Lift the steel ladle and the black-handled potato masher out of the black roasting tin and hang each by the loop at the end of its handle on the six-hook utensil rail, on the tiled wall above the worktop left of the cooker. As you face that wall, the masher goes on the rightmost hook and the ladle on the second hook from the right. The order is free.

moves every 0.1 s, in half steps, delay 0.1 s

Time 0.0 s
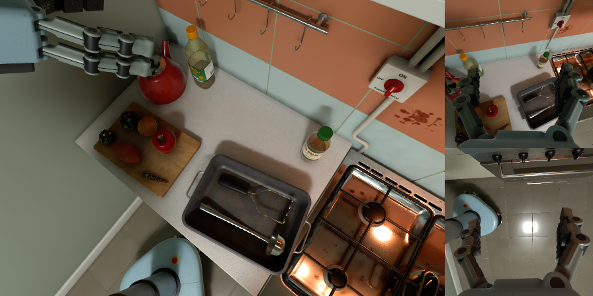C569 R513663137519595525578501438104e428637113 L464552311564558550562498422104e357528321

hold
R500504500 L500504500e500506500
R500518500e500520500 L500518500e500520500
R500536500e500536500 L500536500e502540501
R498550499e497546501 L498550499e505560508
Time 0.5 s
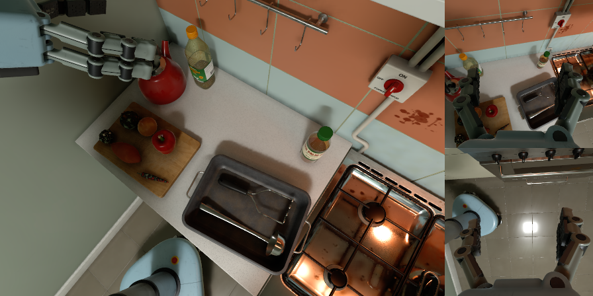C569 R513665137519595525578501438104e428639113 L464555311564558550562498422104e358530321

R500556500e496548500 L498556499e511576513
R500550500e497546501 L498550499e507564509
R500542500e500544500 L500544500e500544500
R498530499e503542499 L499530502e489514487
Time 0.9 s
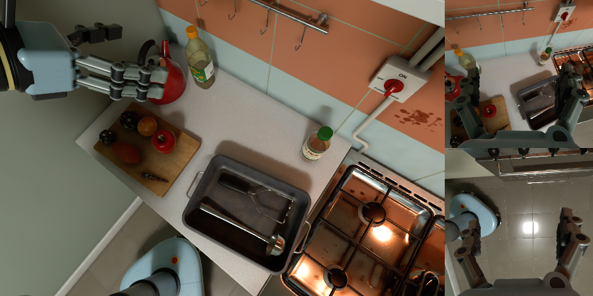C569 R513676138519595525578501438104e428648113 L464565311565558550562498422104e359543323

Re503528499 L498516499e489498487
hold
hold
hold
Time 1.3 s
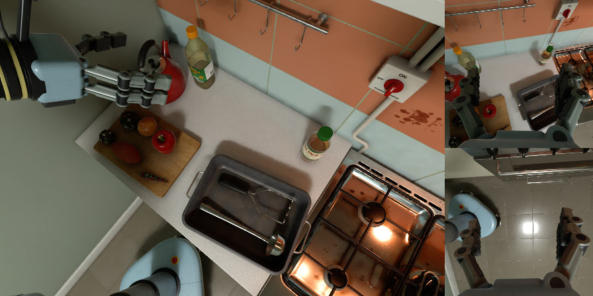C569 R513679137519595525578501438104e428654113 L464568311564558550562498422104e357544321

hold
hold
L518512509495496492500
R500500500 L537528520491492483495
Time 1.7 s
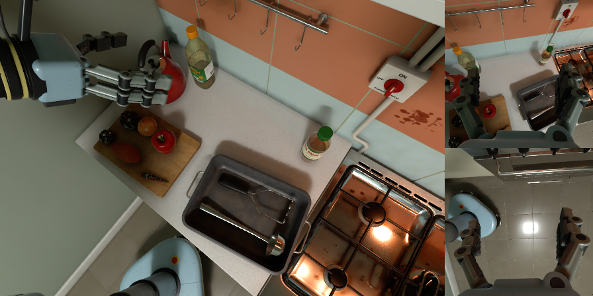C569 R513679137519595525578501438104e428654113 L464568311564558550562498422104e358545321

L551544531487488478500
L555552533487486476495
L549554532485484475500
L543556526485484475497e531588519
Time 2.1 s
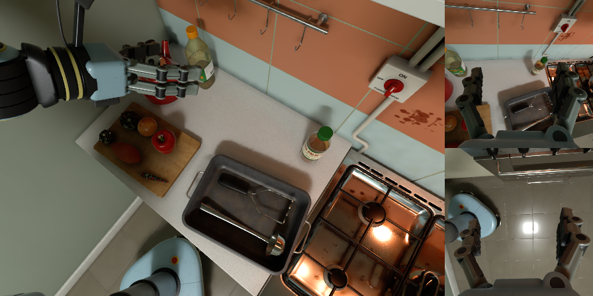C569 R513679138519595525578501438104e428654113 L473576317568553550566484427098e365557326

L537560527485484475500e533596511
L535564528485482475500e517572506
L530570527484482472500e513552501
L527572525483482471496e509580496
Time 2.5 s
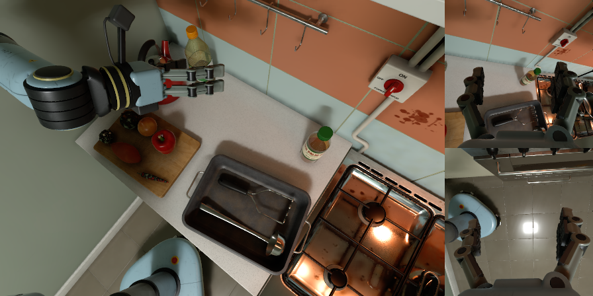C569 R513679137519595525578501438104e428654113 L482590323571546553570461440095e371575329

L518576520483480471500
L515576518482480468497
L508574514484480469500
L505566508486480468500
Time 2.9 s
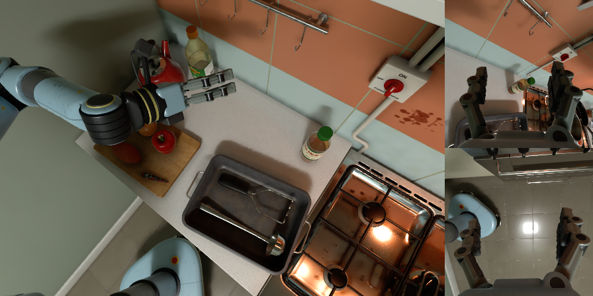C569 R513679138519595525578501438104e428654113 L486605328573537558566440455088e373596327

L499560502486478468500
L498554499486478468495
L497548498488478469500
L495542497487476471500
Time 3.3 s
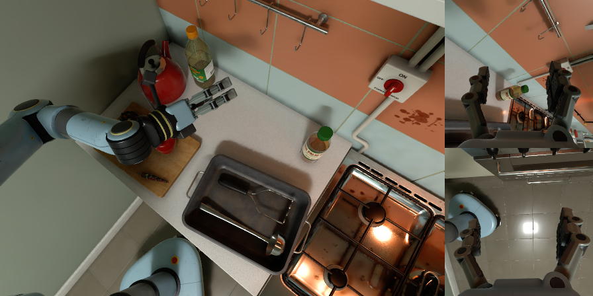C569 R513679137519595525578501438104e428654113 L486617328571528565556423471083e373621317

L492536498487474471500
L492530498489474472496
L492528498490472473500
L492524498490472473497
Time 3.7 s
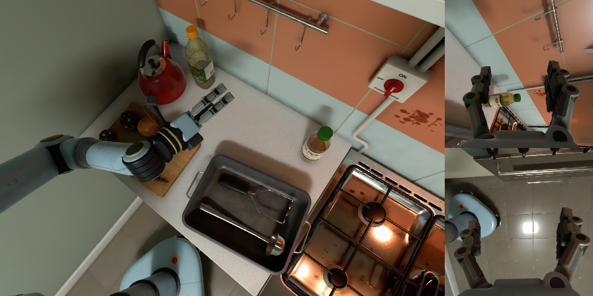C569 R513679137519595525578501438104e428654113 L485625328563520575543411488079e375640301

L494522499490472473500
L496518500490472473500
L496518500490470473500
L497518498490470473496
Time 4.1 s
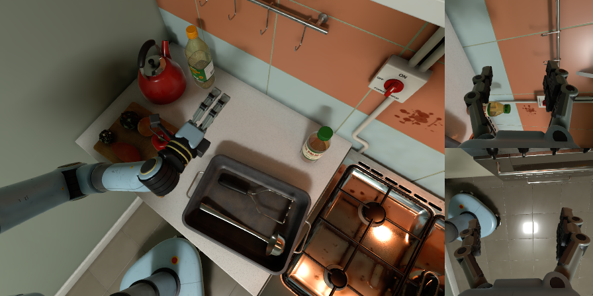C569 R513679137519595525578501438104e428654113 L484629328551515585527404501076e381651285

L499518497492470474500
L499518497492472474497
L500518496492472474500
L504518493490472473500
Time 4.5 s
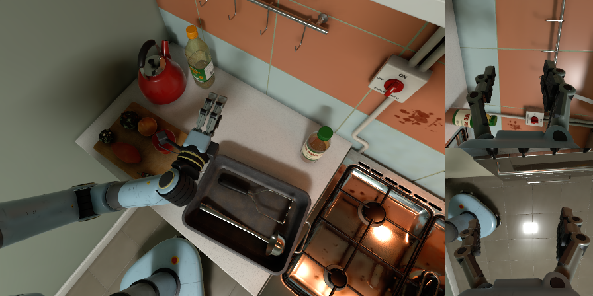C569 R513679137519595525578501438104e428654113 L484633327535513593507401511069e389656272

L508520491490470473500
L507520488490470473496
L508522486491472472500
L508524486491472472497
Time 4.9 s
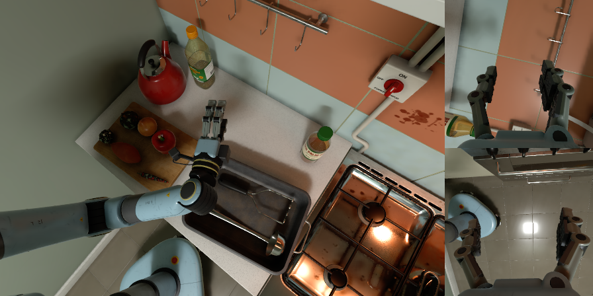C569 R513679137519595525578501438104e428654113 L485637326518514597485403517065e399657262

L507528485490472473500
L508530484489472475500
L507532481489472475500
L507532481490472473495
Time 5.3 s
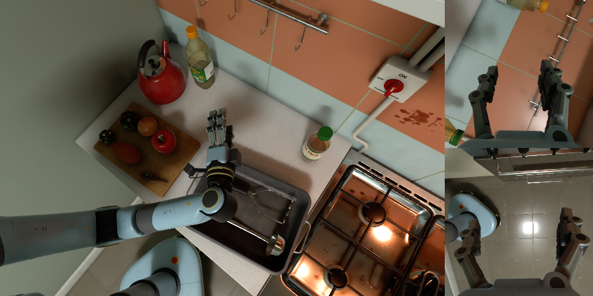C569 R513679137519595525578501438104e428654113 L487643322502519598463409518062e408655256

L505534480490472473500
L503534479489470475500
L503534479489470475500
L503534479492470474496
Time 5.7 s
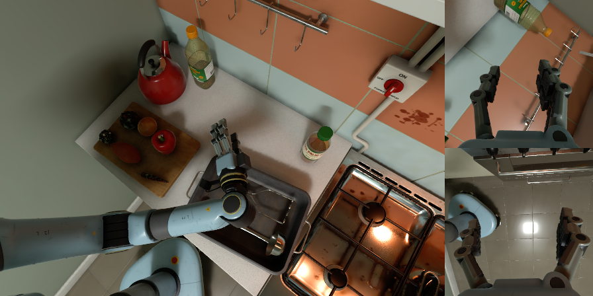C569 R513679137519595525578501438104e428654113 L488650318486526595444418514057e417651252

L503534479492472474500
L503534479490472473497
L505532480490472473500
L505532480490472473500
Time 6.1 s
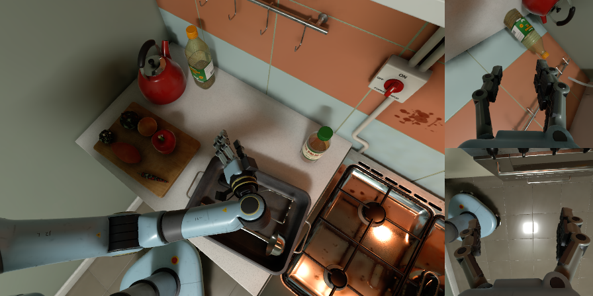C569 R513679137519595525578501438104e428654113 L489657314473535590428431505051e425646251

L507532481489472475500
L508530479489470475496
L508528479490470473500
L506528478490472473500
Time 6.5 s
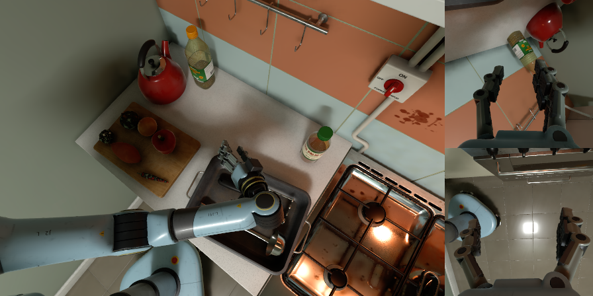C569 R513679137519595525578501438104e428654113 L491663310462546580417445493047e432641252

L505530480490472473500
L506528478490470473500
L506526478490470473500
L506526478489470475500
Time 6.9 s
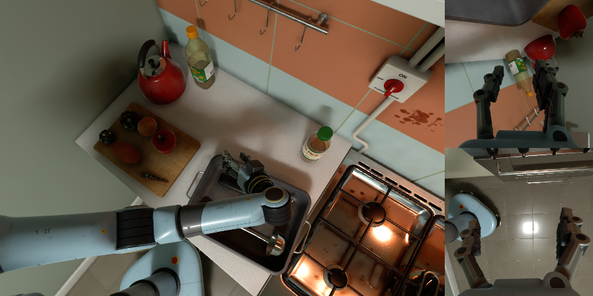C569 R513679137519595525578501438104e428654113 L492669305457559569411461478047e437635253

L506526478489472475500
L507526476489470475500
L507524476490470473500
L506524478492470474500
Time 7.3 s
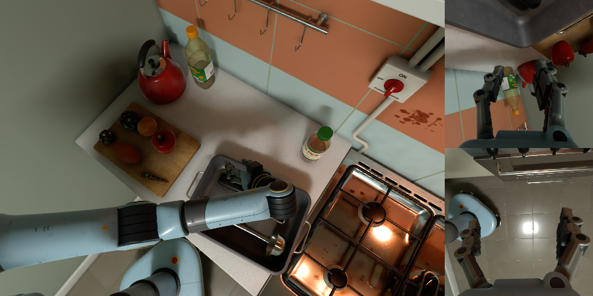C569 R513679137519595525578501438104e428654113 L494675301456571555411474461047e440632255

L506526478492470474500
L508526479491470476500
L509526477491470476500
L509526477491470476500
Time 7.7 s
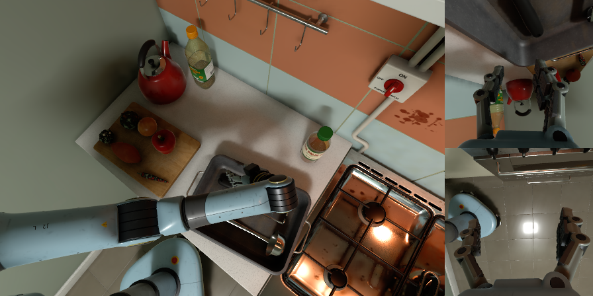C569 R513679137519595525578501438104e428654113 L495680297458580543417486446047e440631257

L510524476492468474500
L509522477492468474500
L509522477491468476500
L510520476490470478500
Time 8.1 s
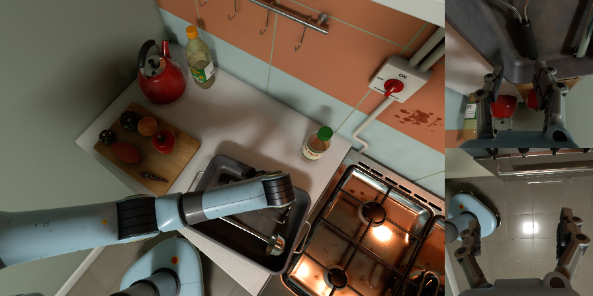C569 R513679137519595525578501438104e428654113 L497685292466590528431497428047e439632259

L512516477489472479500
L510514480490474482500
L508512484492478486500
L506508487494482487500
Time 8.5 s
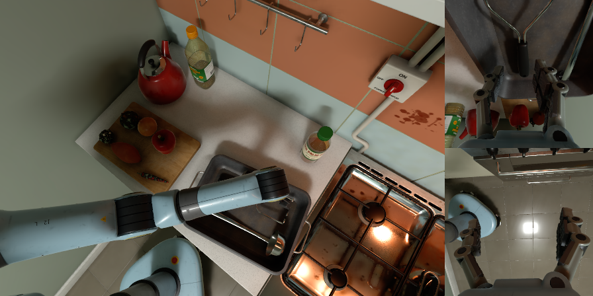C569 R513679137519595525578501438104e428654113 L500689287474595516446500416047e436634261

L503504490
L501500498499496497500
L501500498
hold
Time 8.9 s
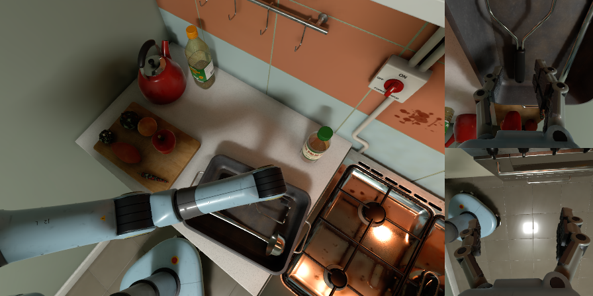C569 R513679137519595525578501438104e428654113 L500690286478597513452500413047e435636261

L498500499
hold
L497502501500500500497
L488522504500496500500
L480544506500494500500
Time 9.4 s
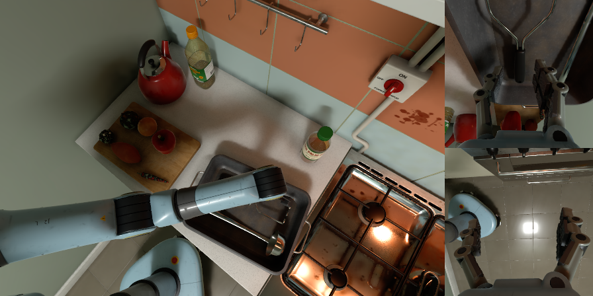C569 R513679137519595525578501438104e428654113 L500690286478597513452500412045e435636261

L478554510500494500500
L481550508500496500500
L485544505
L489538503
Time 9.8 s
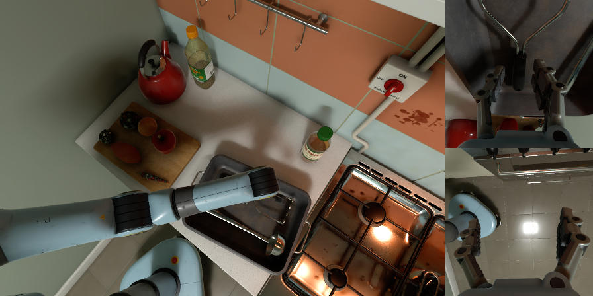C569 R513679137519595525578501438104e428654113 L497699287477597512455500411044e432638262

L493522503
hold
hold
hold
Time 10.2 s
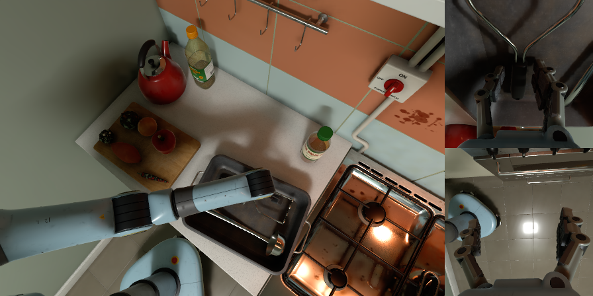C569 R513679137519595525578501438104e428654113 L495705288477597512455500411044e432639262

L500500500500500500460
L500500500500500500460
L500498500500500500460
L500498500500500500465
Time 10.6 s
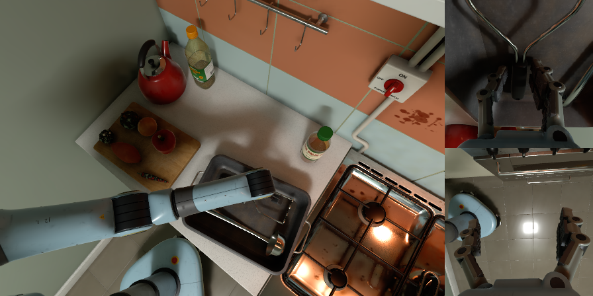C569 R513679137519595525578501438104e428654113 L495705288477597512455500411029e432639262

hold
hold
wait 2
L498474499
L500448500
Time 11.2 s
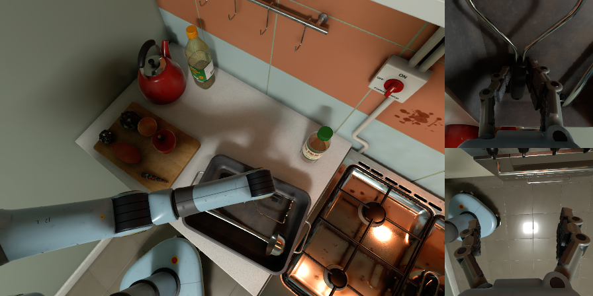C569 R513679137519595525578501438104e428654113 L495705288477597512455500411025e432638262

L505422503500500496500
L510410506502502492500
L519404516502510489500
L523408523503520490500
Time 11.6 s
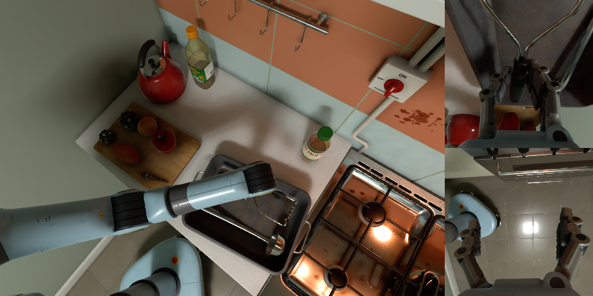C569 R513679137519595525578501438104e428654113 L496691288480597513455502411024e430640263

L527424533502530492500
L527444537501536494500
L525454540501538494500
L524454538501538494500
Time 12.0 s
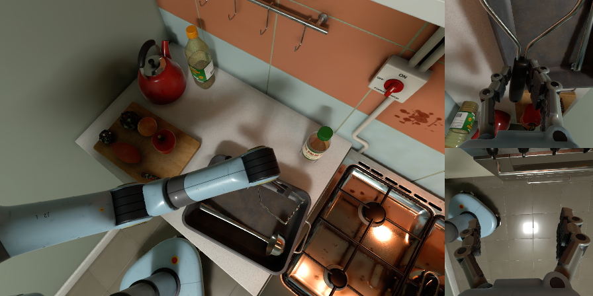C569 R513679137519595525578501438104e428654113 L502675295489598517436507423024e432637267

L522452537503536495500
L522452537505536496500
L521452538506538494500
L518452539508538495500
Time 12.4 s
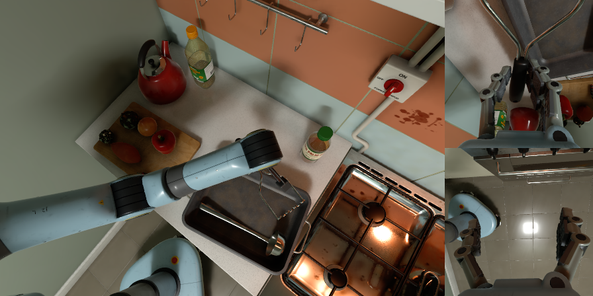C569 R513679137519595525578501438104e428654113 L507666303497598522419511443024e434633271

L517448538508536495500
L518448536508536498500
L516448535508536498500
L516448535508538498500
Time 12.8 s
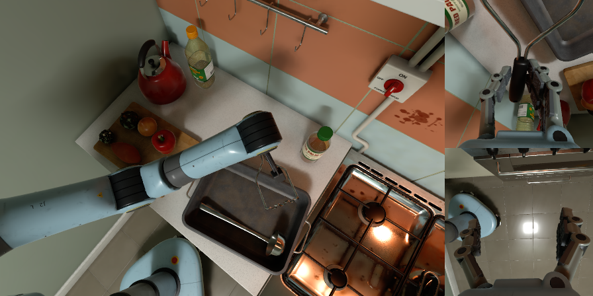C569 R513679137519595525578501438104e428654113 L510656311506596527407515467024e435630275

L514448534510536499500
L513446536513536498500
L512446535513536498500
L510444534512536500500
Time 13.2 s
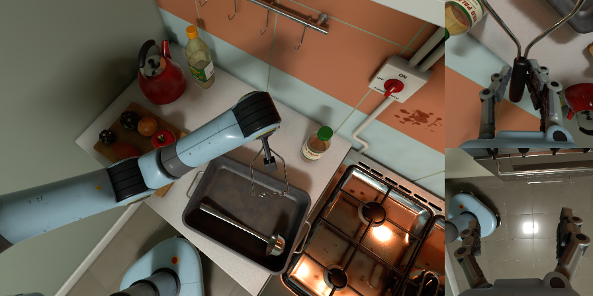C569 R513679137519595525578501438104e428654113 L513646317513594531402517489024e436626279

L510444534513534501500
L508444533515534502500
L505444534515534502500
L505442534515534502500
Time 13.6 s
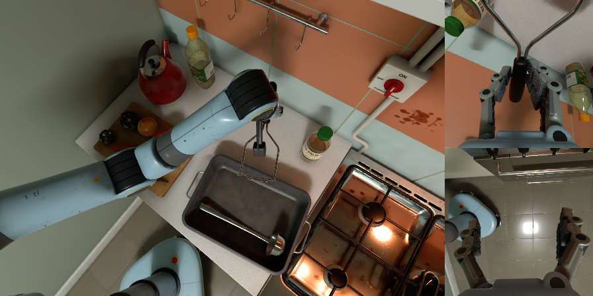C569 R513679137519595525578501438104e428654113 L515634325522591536403515519024e436622283

L504444533517534503500
L503444530517532503500
L502448527517528503500
L502452524517526503500
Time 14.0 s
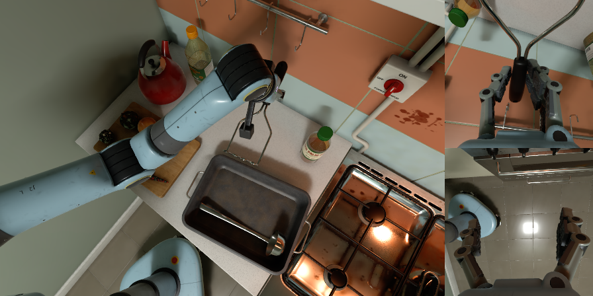C569 R513679137519595525578501438104e428654113 L516623331528587540410510543024e436618287

L501458522515524502500
L500464519511520502500
L498478511506510501500
hold
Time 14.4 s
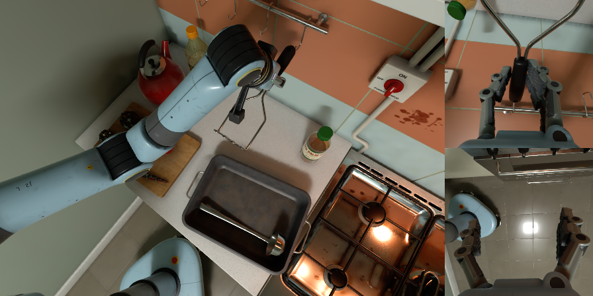C569 R513679137519595525578501438104e428654113 L517615336534584544418504557024e436615289

hold
hold
L505500508
L512502514499500502500
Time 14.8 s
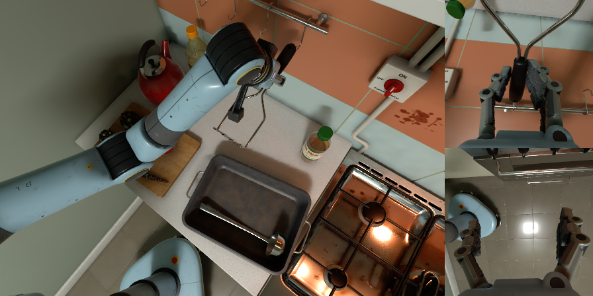C569 R513679137519595525578501438104e428654113 L517615336533583544418503557024e436615290

L516502519499498502500
L516502516497498501500
L514502515
L511504516500498500500
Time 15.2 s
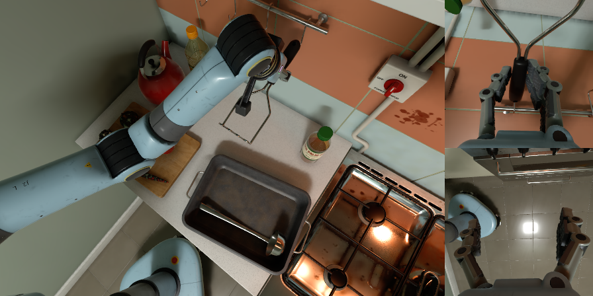C569 R513679137519595525578501438104e428654113 L520616340532584543417503556024e439611289

L507506511
L504510505
L502512501
L501514503
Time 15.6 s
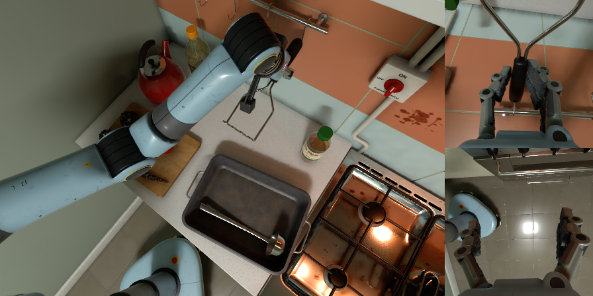C569 R513679137519595525578501438104e428654113 L522617342532584544417503555024e440609289

L501512503
L501512503
hold
hold
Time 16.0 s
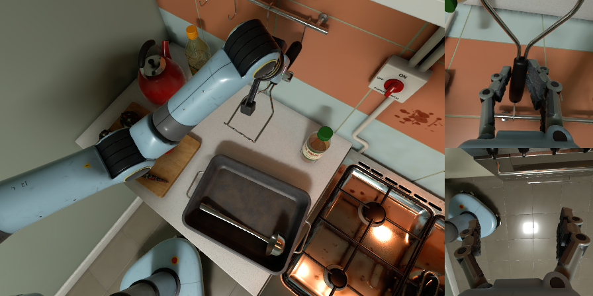C569 R513679137519595525578501438104e428654113 L522620342532584544417503555024e439610289

hold
L500506504496500502500
L501512505
L501514505499500502500
L501510505504500498500
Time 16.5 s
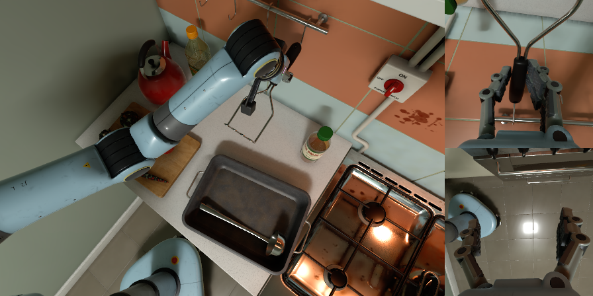C569 R513679137519595525578501438104e428654113 L522622342531585543417503555024e439610289

L501508505508500495500
L501510505511500493500
L505514508516500489500
L505516510519500484500
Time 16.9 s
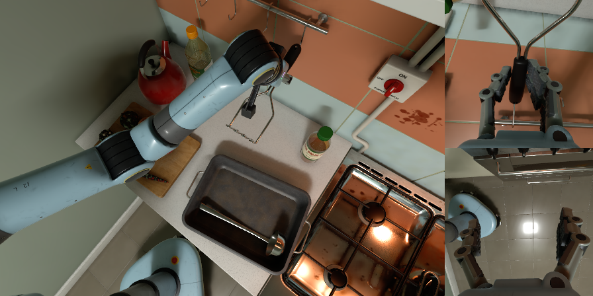C569 R513679137519595525578501438104e428654113 L522624343533582547417502555024e437614289

L507516511522500483500
L507516511522500483500
L507516511522500483500
L507514511522500483500
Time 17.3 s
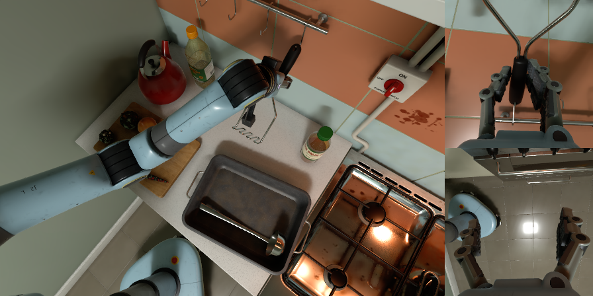C569 R513679137519595525578501438104e428654113 L524628345542569558417504556025e432623288

L509514512522500483500
L508514514522500483500
L510512515522500483500
L510512515522500483500
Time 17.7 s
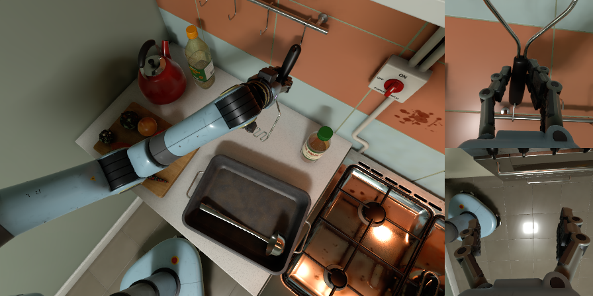C569 R513679137519595525578501438104e428654113 L525631347549555567417505556025e426631286

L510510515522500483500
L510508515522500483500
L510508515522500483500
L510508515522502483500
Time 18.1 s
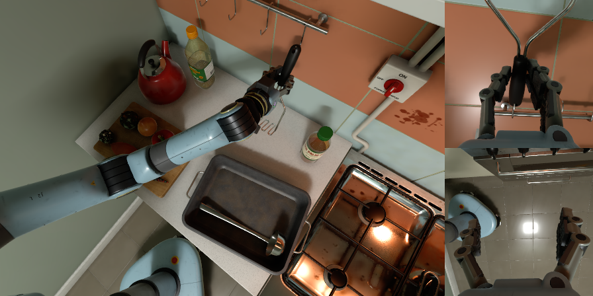C569 R513679137519595525578501438104e428654113 L528634350555535576418506557025e422636284

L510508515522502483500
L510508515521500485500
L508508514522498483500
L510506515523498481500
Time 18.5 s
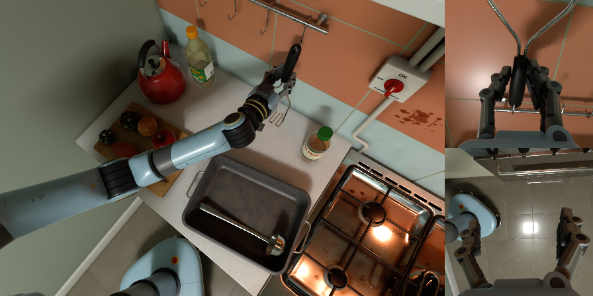C569 R513679138519595525578501438104e428654113 L530636354559516580419506558024e421637282

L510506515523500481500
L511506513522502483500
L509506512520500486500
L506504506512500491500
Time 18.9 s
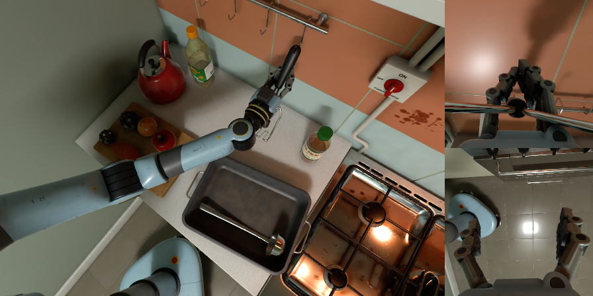C569 R513679137519595525578501438104e428654113 L532637357559498581420507559000e425636281

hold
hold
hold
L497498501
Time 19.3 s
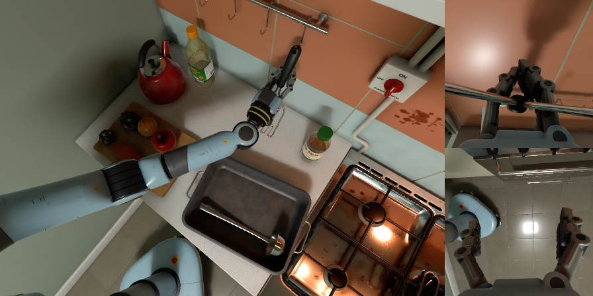C569 R513679137519595525578501438104e428654113 L534638358559489580420507560000e427634280

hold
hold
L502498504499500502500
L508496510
